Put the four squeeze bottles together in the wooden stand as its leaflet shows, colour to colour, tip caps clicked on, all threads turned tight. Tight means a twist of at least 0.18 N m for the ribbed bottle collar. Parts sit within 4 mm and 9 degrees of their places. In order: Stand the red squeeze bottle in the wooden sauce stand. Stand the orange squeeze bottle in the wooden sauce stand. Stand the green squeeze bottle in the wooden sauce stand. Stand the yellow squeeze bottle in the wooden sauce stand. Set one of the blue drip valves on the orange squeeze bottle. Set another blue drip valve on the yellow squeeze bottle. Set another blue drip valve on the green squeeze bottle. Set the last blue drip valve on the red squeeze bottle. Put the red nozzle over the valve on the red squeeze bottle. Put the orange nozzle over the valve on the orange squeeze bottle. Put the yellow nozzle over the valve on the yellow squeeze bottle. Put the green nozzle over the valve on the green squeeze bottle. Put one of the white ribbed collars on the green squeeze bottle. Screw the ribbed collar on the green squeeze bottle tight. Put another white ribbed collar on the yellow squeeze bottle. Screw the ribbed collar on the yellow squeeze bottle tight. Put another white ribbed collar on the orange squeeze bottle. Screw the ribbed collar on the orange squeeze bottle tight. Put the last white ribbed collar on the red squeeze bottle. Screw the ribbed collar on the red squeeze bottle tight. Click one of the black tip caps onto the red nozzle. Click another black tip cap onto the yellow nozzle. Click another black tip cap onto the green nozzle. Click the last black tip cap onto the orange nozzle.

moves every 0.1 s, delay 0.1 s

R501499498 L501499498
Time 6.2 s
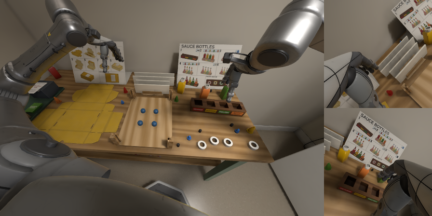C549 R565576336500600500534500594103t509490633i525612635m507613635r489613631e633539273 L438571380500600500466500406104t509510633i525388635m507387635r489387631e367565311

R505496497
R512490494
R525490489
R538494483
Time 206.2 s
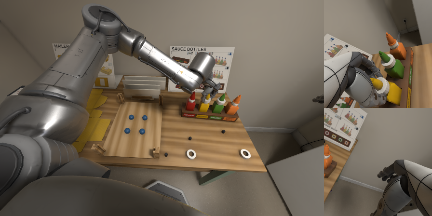C549 R641576305500600500534500594103t509490633i525612635m506613635r489613631e645527195 L558604353499600500413499450034t514474634i525424635m507425635r489455562e451528350

L498499500499518499500t502480495r500499499
L498499500500519500500t502480495
L499499500500522500500t502480495e506481494
L499499499499527500500t502480495
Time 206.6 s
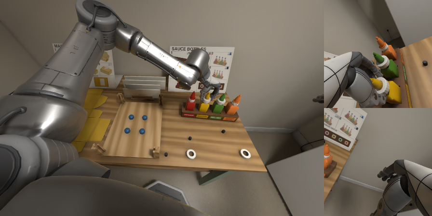C549 R641575305500600500534500594103t509490633i525612635m506613635r489613631e645527196 L558604353499600500403499477034t514474634i525424635m507425635r489454561e450522348

L499499501500530500500t502480495e510489496
L499499501500533500500t502480495e501526508
L499499499500538500500t502480495e497557515
L498500499499542500500t502480495
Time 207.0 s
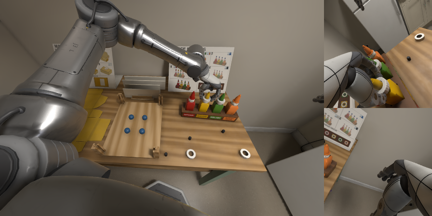C549 R641575306500600500534500594103t509490633i525612635m506613635r489613631e645527196 L558604354500600501403500524034t514474634i525424635m507425635r489454561e450529351

L498499499499546501500t502480495
L499499498499551501500t502480495
L499500497499555501500t501480495
L499499498499556501500t501480495e563518488
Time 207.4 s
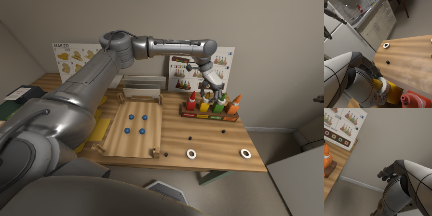C549 R641575305500600500534500594103t509490633i525612635m506613635r489613631e645527195 L558604354501600501442500582034t514474634i525424635m507425635r489454561e463546351

L499499498500551502500t501480495
L498499498500544502500t501480495e557499481
L498499499500535502500t501480495
L498499499501526501500t501480495
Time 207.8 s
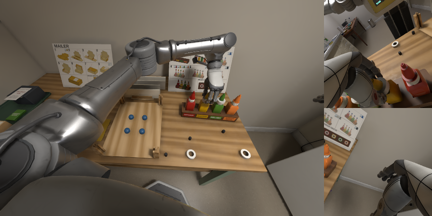C549 R641575305500600500534500594103t509490633i525612635m506613635r489613631e645527196 L558604354501600499502501600034t514474634i525424635m507425635r489454561e483548345

L498499499501515501500t501480495
Lt501480495
Lt501480495
Lt501480495
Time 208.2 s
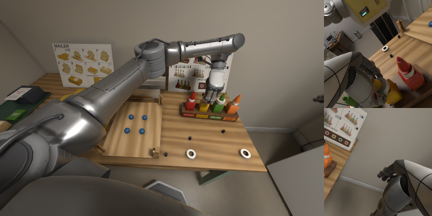C549 R641575305500600500534500594103t509490633i525612635m506613635r489613631e645527196 L558604354500600499515501599034t514474634i525424635m507425635r489454561e487548343

Lt501482496i499510498
Lt500492498i500505499m500504499
L498499499501498500500t500501500i500499500m500499500
L498499499501497500500
L498499499500497500500m500499500
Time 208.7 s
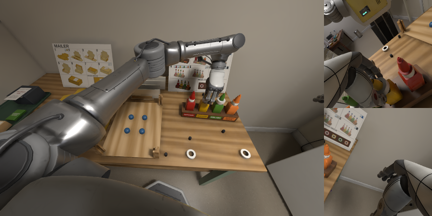C549 R641575305500600500534500594103t509490633i525612635m506613635r489613631e645527196 L558604354500600500513500599037t514476634i526423635m507423636r489454561e487548344

L498499499500488500500t500501500i500499500e493499504
L498499499500475500500i500498500m500498500
L497499500500461500500t499504500i500496500m500496500e461496515
L497499500500451499500
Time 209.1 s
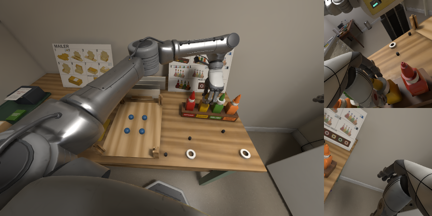C549 R641575305500600500534500594103t509490633i525612635m506613635r489613631e645527196 L558605353499600500481499598041t514478634i526420635m507420636r489454561e477547347

L497498499500446499500t500502500e443487514
L498499499500445499500i499500500r500500501
L499498499500447498500i500501500r500502505e455471503
L499498498500450498500m500501500r500501506
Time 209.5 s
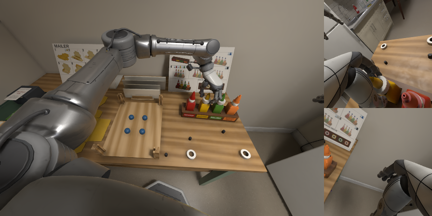C549 R641575305500600500534500594103t509490633i525612635m506613635r489613631e645527195 L558605354498600501418498557045t514480634i525419635m507419636r489455562e457538351

L498498498500455498500r500501506
L499498498500462498500r500501505e497450488
L498499498500468498500t500499500r500501504
L497499498500471499500r500501503e503476492
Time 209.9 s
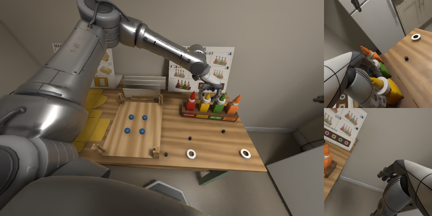C549 R641575305500600500534500594103t509490633i525612635m506613635r489613631e645527196 L558605354499600500400499504044t514480634i526419635m507420636r489456570e453518347

L497500496500467500500e490517506
L498500499501459499500e489540513
L499499501501452498500
L500498500501448499500
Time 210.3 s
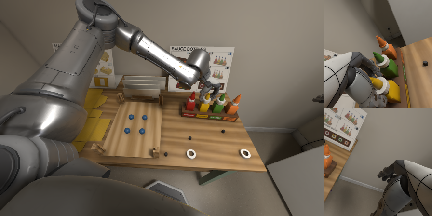C549 R641575306500600500534500594103t509490633i525612635m506613635r489613631e646527195 L558605353499600499414499450043t514479634i526419635m507420636r489457571e451527349

L501499498501447500500
L501499497502446500500e545500494
L499499499501448501500
L499499499501454501500
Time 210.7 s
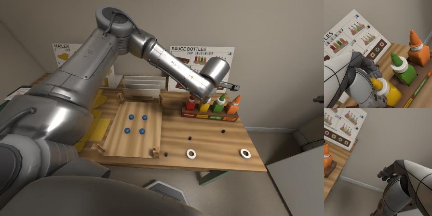C549 R641575306500600500534500594103t509490633i525612635m506613635r489613631e645527196 L558604353501600499472499404043t514479634i526419635m507420636r489457571e465528348

L498499499501462501500e540499489
L498499499501472502500
L498499499501482502500
hold
